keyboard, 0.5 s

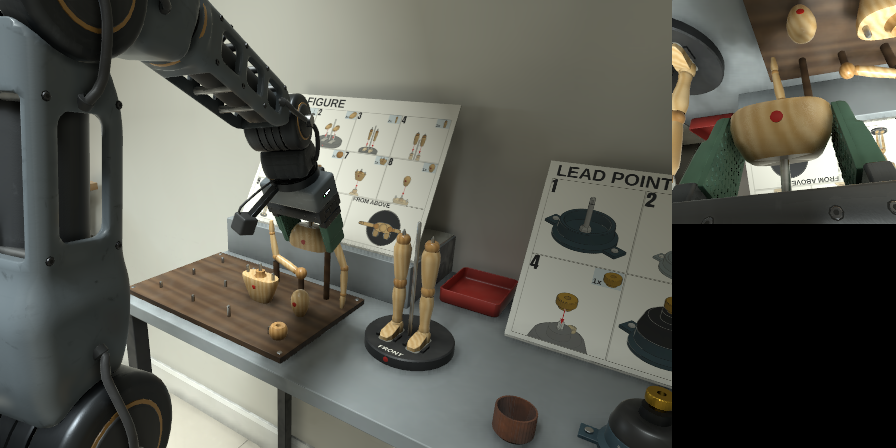R -28 236 685, 23 91 36, -84 0 55, 67. Base. Camera 387, 1 31 95, 100 -3 0

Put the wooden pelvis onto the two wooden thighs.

> d97 r57 s29 e3 x10
